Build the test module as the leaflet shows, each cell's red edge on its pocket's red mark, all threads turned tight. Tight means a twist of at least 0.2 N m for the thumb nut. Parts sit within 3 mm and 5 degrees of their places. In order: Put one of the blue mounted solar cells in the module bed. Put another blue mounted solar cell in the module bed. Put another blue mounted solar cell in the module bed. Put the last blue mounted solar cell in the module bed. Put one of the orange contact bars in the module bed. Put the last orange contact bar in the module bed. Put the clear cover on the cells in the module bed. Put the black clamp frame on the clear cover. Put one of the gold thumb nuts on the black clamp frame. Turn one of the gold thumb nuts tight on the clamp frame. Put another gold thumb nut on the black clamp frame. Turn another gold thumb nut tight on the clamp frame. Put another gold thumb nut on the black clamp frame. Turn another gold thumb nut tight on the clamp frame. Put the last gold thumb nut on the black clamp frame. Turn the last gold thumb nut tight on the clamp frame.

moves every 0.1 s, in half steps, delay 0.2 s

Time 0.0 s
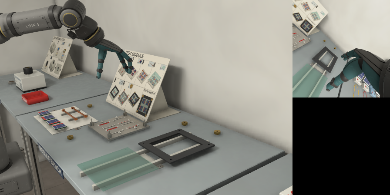C517 R468554506500600500589500546080t513490603i518589604m503590605e370524503

hold
R494504511t500506501i500494501m500494500
R483510525t500511501i500489501m500488500
R463522550t500508502i500495501m500496500
R446534575t500521502i500488502m500493500
R429544597t500503500i500497500m500497500
R418550611500498500500t500508500i500494500m500496500
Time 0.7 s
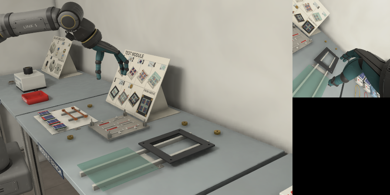C517 R464557510500600500589500546070t513499605i518581606m503582605e367523503

R413552617t501520497i499486499m500492499
R411554620t500495499i500504499m500499500
R411554620i500506499m500501500
R411556620
R411556620
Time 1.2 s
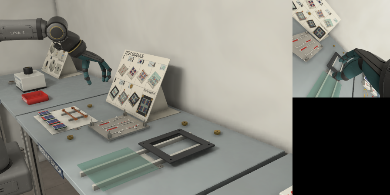C517 R448567533501600500589499546048t513512605i517572606m503575605e350522504

R412556622
R414554623502498501500
R415554624
R417554625
R417554625500498500500e499502527
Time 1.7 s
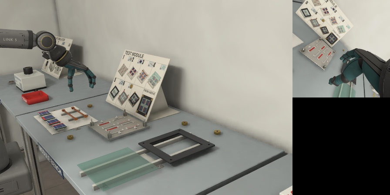C517 R430578558501600500588499547064t513501605i518578605m503577605e340524505

R415554624e505500532
R412554619502498501500e510500536
R407556618e516500538
R406556617502498501500e521502544
R406552617e505510562
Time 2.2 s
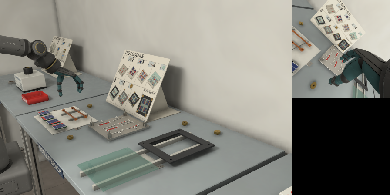C517 R412589583501600499588500548064t513501605i518578605m503577605e340524510

R409550616e478524580
R410552618502498501500
R409558619
R411560620
R411562620
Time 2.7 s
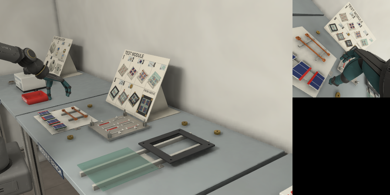C517 R393599606501600500588499548064t513501605i518578605m503577605e338527523

R411560620
R408560621502498501500
R409556619502496501500
R413554615
R425552599e500586571
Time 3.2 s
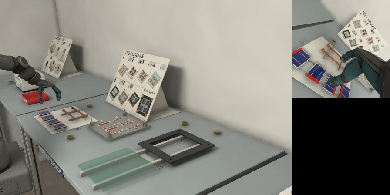C517 R375611631501600499588500548064t513501605i518578605m503577605e329541543

R444550575e504574554
R463540547e503554535
R480524525e499532517
Re498516509
hold
